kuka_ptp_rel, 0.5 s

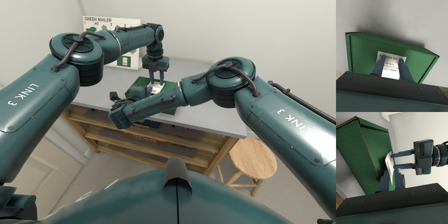R joints 92 -18 -117 77 30 -97 30, 542 108 101, 94 -23 -25, 25 -5 97, 14. L joints 98 -1 -116 29 117 -85 14, 634 86 90, 0 0 -100, -22 -98 0, 36. Torso joints 311. Base. Head 3 47. Camera 109 4 438, 68 4 -73, 5 -100 0

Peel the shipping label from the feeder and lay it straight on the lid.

R: PTP_REL {A1 6.40, A2 8.86, A3 3.81, A4 18.39, A5 1.91, A6 -7.77, A7 1.75}
R: GRIP(62.7)
L: PTP_REL {A1 0.23, A2 -0.07, A3 0.22, A4 -0.42, A5 0.01, A6 -0.51, A7 -0.28}
SET_torso({t1 -2.5})
